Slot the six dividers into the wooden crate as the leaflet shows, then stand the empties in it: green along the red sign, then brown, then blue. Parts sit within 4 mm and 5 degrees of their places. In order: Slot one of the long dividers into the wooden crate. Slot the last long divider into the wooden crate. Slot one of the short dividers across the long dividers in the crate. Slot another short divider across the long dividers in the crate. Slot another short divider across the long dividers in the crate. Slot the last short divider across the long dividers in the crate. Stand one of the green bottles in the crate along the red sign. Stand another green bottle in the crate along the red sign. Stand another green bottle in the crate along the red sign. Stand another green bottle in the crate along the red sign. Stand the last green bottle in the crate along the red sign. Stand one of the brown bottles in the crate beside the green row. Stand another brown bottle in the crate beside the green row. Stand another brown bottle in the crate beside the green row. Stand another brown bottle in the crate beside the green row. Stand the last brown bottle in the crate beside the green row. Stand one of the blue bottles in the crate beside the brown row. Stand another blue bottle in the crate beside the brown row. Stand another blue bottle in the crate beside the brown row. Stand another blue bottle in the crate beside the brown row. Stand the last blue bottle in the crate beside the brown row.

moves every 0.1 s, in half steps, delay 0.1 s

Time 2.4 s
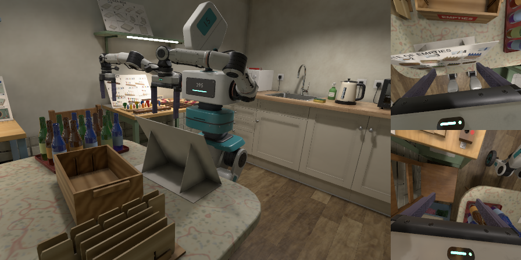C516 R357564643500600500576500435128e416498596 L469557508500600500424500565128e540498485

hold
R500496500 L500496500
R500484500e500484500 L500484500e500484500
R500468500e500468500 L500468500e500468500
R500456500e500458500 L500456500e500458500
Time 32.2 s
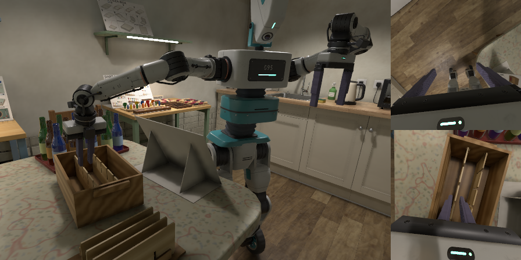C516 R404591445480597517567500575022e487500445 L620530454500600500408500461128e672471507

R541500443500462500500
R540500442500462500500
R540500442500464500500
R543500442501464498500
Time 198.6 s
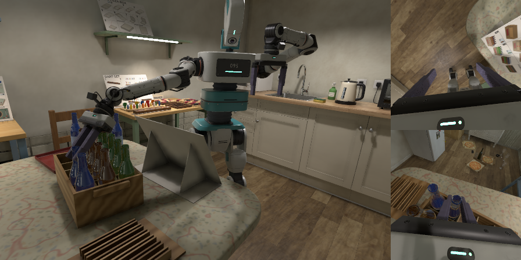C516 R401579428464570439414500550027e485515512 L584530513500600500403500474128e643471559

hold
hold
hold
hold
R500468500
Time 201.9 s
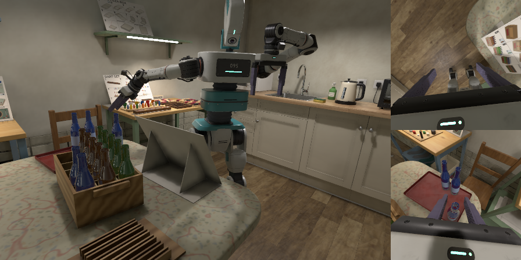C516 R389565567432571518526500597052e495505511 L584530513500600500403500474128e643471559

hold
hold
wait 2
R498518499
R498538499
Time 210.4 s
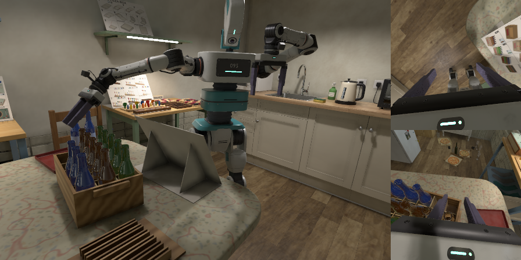C516 R370564484449571451431500572053e476495513 L584530513500600500403500474128e643471559

R453500597500518500500
R455502598501520498500e462500510
R453502600500520500500e457498513
R455500598500518500500e456502515
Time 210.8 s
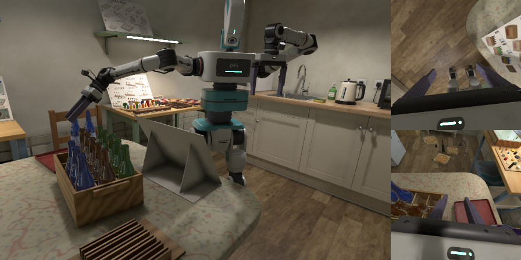C516 R359564506442571459442501582053e468496515 L584530513500600500403500474128e643471559

R455500598502518501500e453502518
R455502598502520501500
R455500598500520500500
R453500600500520500500
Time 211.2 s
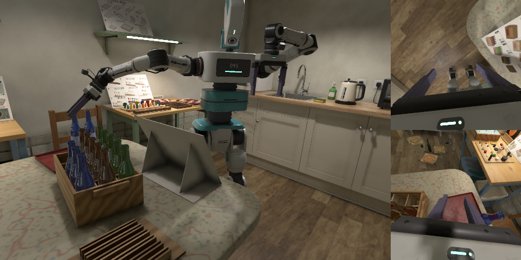C516 R349564528437571467454500589053e457497519 L584530513500600500403500474128e643471559

R453502600500518500500
R456502597500518500500
R458500591500518500500
R461500585502518501500
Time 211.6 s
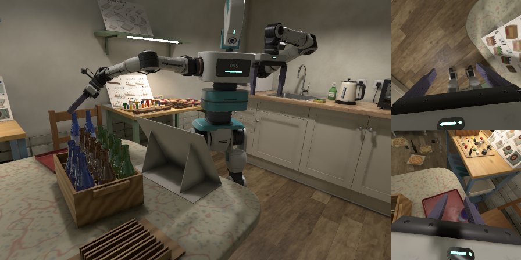C516 R339564549434571476467501594053e446499526 L584530513500600500403500474128e643471559

R471502564502514501500e466500527
R482502542500508500500
R489502525500504500500
R494504513
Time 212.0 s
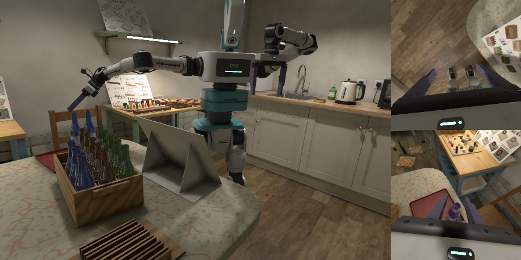C516 R334565560432571481474500597053e440499531 L584530513500600500403500474128e643471559

hold
hold
hold
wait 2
R499518502
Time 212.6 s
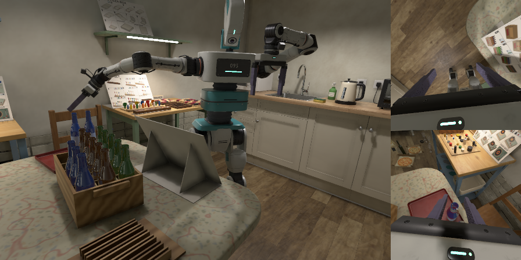C516 R334565560432571482474500597053e440499531 L584530513500600500403500474128e643471559

R499538502
R498548499
R500548497
R501544498
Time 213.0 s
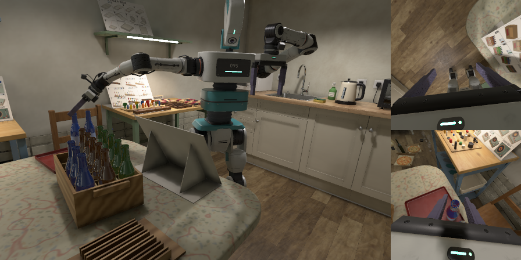C516 R333576560432571482474500597053e438502532 L584530513500600500403500474128e643471559

R500534500500502500460
R500520500500502500460
R502508501500500500460
R500502500500500500460
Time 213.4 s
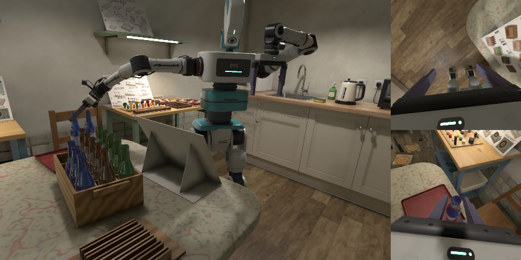C516 R333580560431571482475500597028e437503533 L584530513500600500403500474128e643471559

R500500500500500500472
hold
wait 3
R503470497
R505438491500498500500
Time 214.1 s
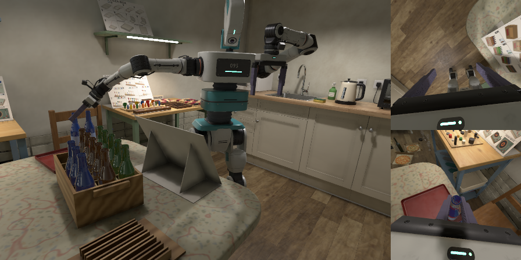C516 R334577560432571482475500597028e438503532 L583530513500600500403500474128e643471559

R511416472500494500500
R519410453500486500500
R526418433502478501500
R532432417500474503500
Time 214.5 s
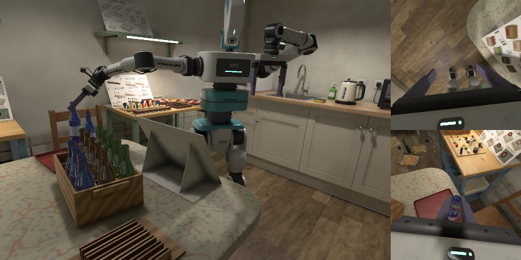C516 R338559550434571475465500594028e445497527 L584530513500600500403500474128e643471559

R536440410499474502500e541472474
R537442408500472500500
R539442409500472500500
R539444409499472502500
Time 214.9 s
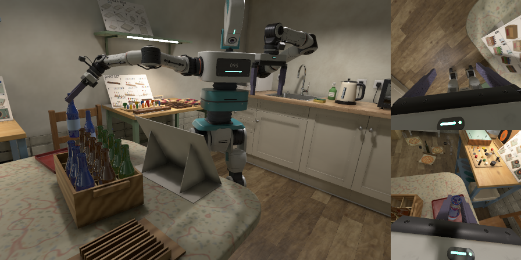C516 R347545528441571461444500583028e453492522 L584530513500600500403500474128e643471559

R539444409499472502500
R539442409500474500500
R539442409500474500500
R540444408499472502500
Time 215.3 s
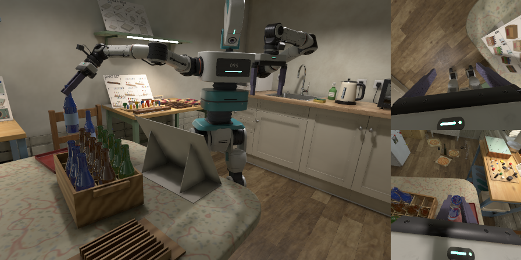C516 R355534510449571452431500572028e461488519 L584530513500600500403500474128e643471559

R540444408497472500500
R540444411500472500500
R540446411499472502500
R541452406499474502500
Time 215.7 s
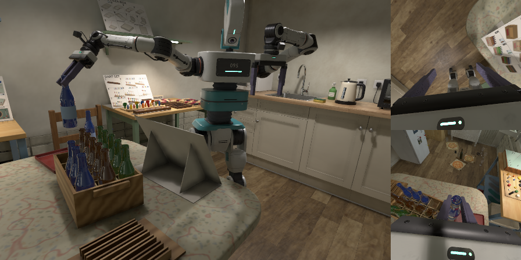C516 R364522490461571442417500556028e465483519 L584530513500600500403500474128e643471559

R545464402497472500500
R547478400500472500500
R545492402500474500500
R544502406499474502500
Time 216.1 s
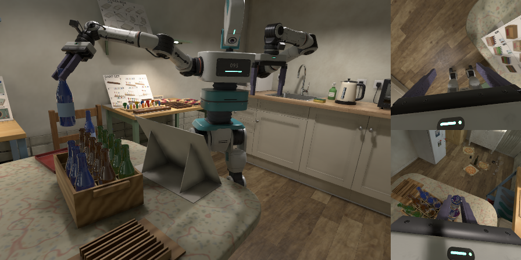C516 R375517468474571435407500537028e466481519 L584530513500600500403500474128e643471559

R534512427497480500500
R522518450498486499500
R511516475
R504512493
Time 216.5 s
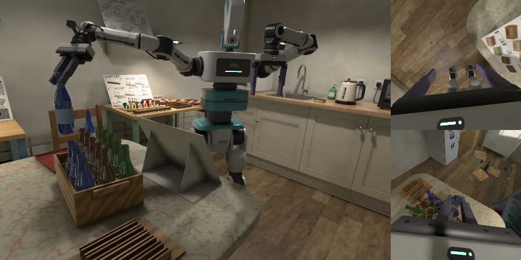C516 R380520456481571432404500526028e465483518 L583530513500600500403500474128e643471559

hold
hold
hold
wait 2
R500520500
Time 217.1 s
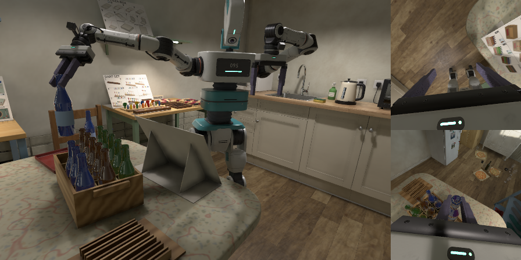C516 R380521456481571432404500527028e466484518 L584530513500600500403500474128e643471559

R500544500
R500570500
R499590502
R499600502
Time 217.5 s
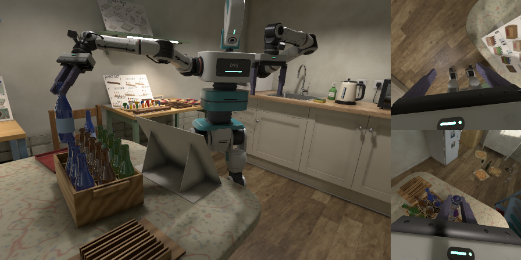C516 R380533456481570432404500527028e467490516 L584530513500600500403500474128e643471559

R500602503
R502604501
R500604503
R500598503
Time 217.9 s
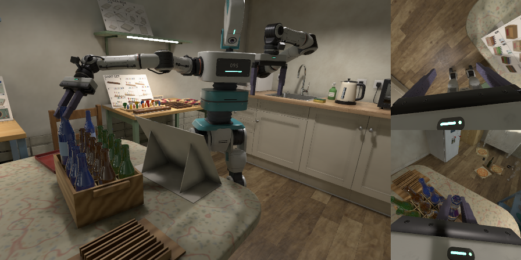C516 R380556456481570432404500527028e466502515 L584530513500600500403500474128e643471559

R502590501
R502572501
R502550501
R499532502
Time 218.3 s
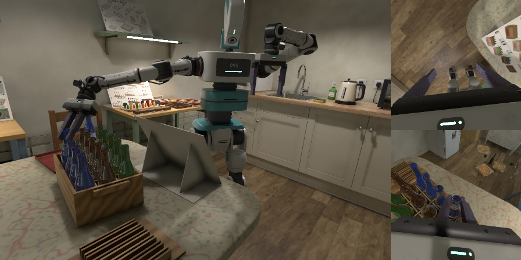C516 R380575456481571432404500527028e464510516 L584530513500600500403500474128e643471559

R500522500500500500524
R502512501
hold
hold
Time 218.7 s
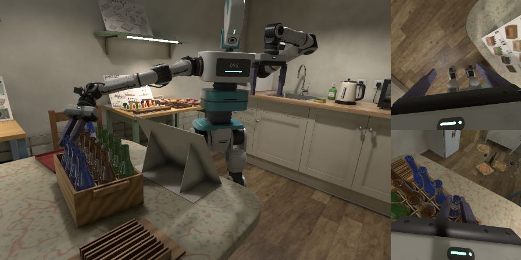C516 R380579456481570432404500527040e464512516 L584530513500600500403500474128e643471559

hold
hold
hold
hold
R500468500
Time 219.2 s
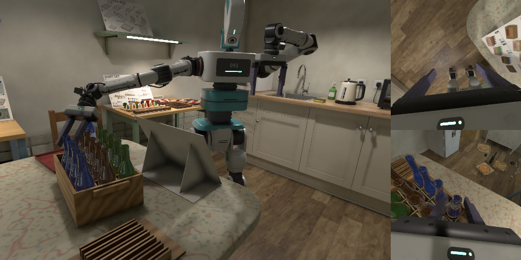C516 R380578456481571432404500527052e464512516 L584530513500600500403500474128e643471559

R497438503
R493428523500506500500
R485436548500516500500
R477462575500524500500
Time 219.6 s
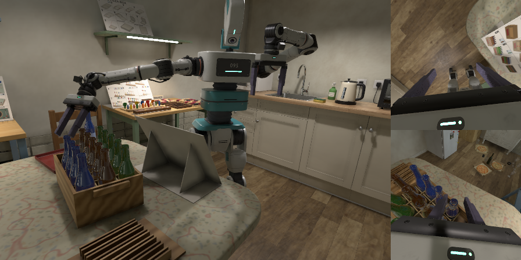C516 R378565461477570433405500532052e467504515 L584530513500600500403500474128e643471559

R470488599500530500500
R468500607500534500500
R467502609500534500500
R467502609501534498500e503492500
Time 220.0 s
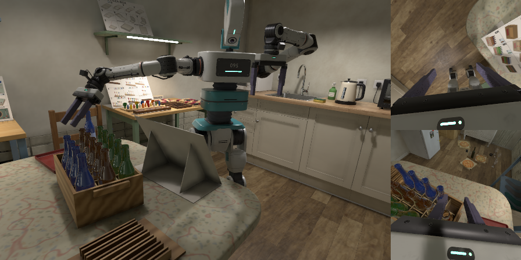C516 R370563487459570441418500557052e471502514 L584530513500600500403500474128e643471559

R467504609501534498500e496488502
R468504610500534500500
R468502610500536500500
R468502610503536500500
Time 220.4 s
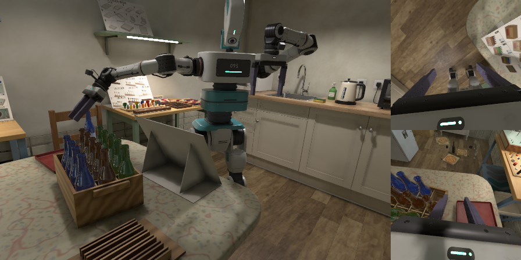C516 R364564508447570452433501575052e469501514 L584530513500600500403500474128e643471559

R470502611503534500500
R470502611500534500500
R468500613500536500500e468498512
R470502611500534500500e468494512
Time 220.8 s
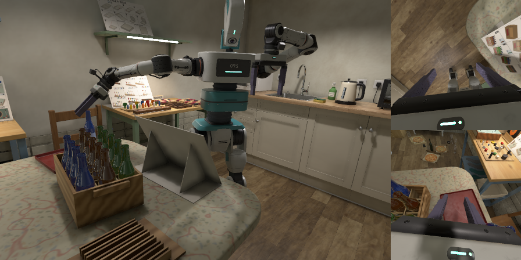C516 R356564536436571470458500591052e463502516 L584530513500600500403500474128e643471559

R473502611500534500500e466498515
R473502611501534498500e464500517
R473500611503534500500e462500520
R472500606502534501500
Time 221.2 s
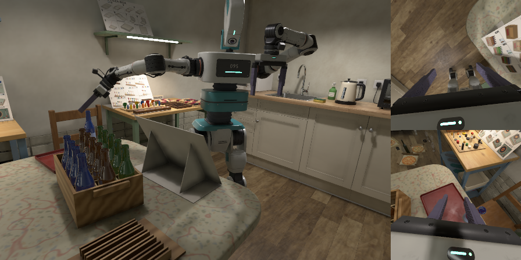C516 R351564558431571486480500598052e454501521 L584530513500600500403500474128e643471559

R476502598500532500500
R481502576500524500500
R487502552502516501500
R494504529502510501500
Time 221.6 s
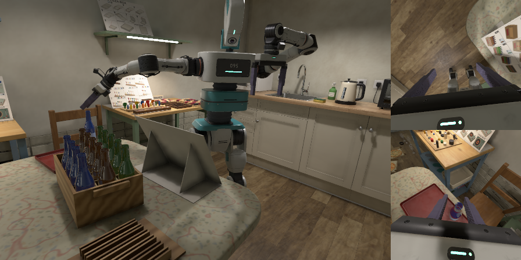C516 R346565575429571499498500600052e447502525 L584530513500600500403500474128e643471559

R498504514
hold
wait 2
R500500500
hold
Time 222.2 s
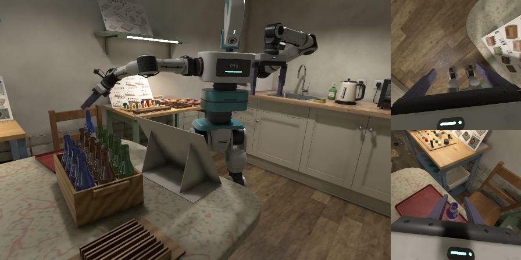C516 R346565577429570500500500600052e447502525 L584530513500600500403500474128e643471559

hold
R498518499
R498538499
R498548499
R500548500
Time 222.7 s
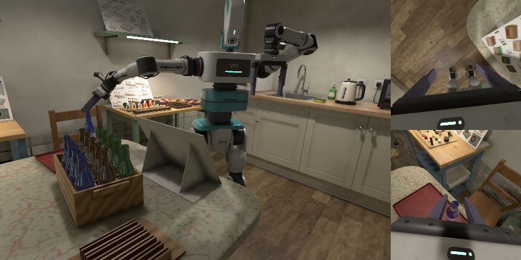C516 R346572576429570500500500600052e446505526 L584530513500600500403500474128e643471559

R500542500
R499534502500500500460
R500522500498500499460
R501508498498500499460
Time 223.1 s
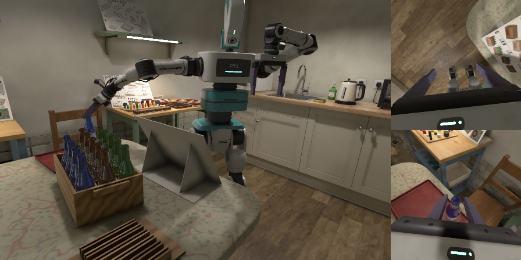C516 R345579577429571500500500600046e444508527 L584530513500600500403500474128e643471559

R501502498500500500460
R500500500500500500472
hold
hold
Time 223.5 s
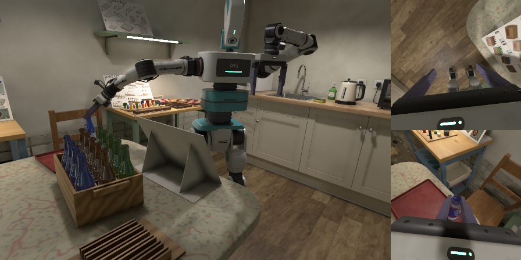C516 R345580576429571500500500600028e444508527 L584530513500600500403500474128e643471559

hold
hold
R501468496e505478494
R502436489
R506416468500494500500
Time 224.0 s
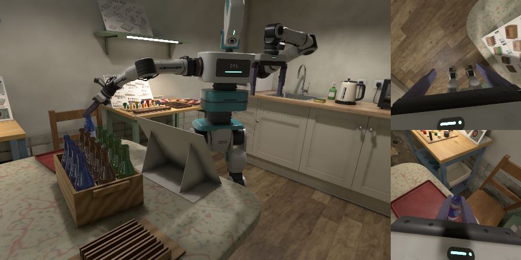C516 R346573575430571500500500600028e446504526 L583530513500600500403500474128e642471559

R510412445502488501500
R514426420502482501500
R517442404499478502500
R518450397499478502500
